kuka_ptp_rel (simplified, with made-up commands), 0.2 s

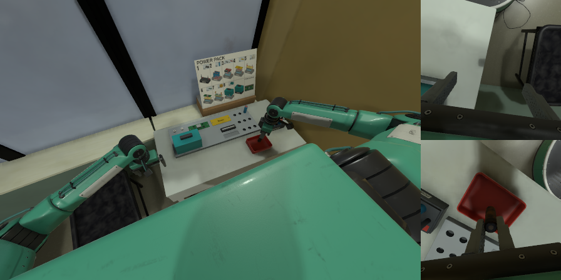R joints 6 76 -31 110 68 -73 -12, 421 -490 848, 0 0 -100, -64 77 0, 20. L joints 43 34 -68 110 52 -96 67, 473 122 845, 0 0 -100, 0 100 0, 110. Torso joints 716. Base. Camera 119 -31 1494, 50 -23 -83, -41 -91 0

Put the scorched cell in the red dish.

R: PTP_REL {A1 -0.68, A2 -0.42, A3 -0.40, A4 -0.59, A5 -0.67, A6 0.97, A7 0.10}
R: GRIP(0.0)
